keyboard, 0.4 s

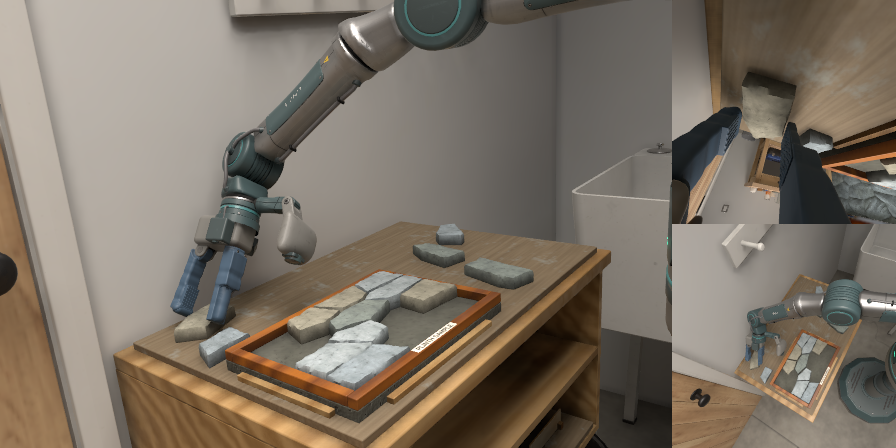R -213 356 842, -27 79 -56, 89 -3 -46, 52. Base. Camera 397, -3 27 96, 100 9 0

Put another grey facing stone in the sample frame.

> a1 r7 w1 x11
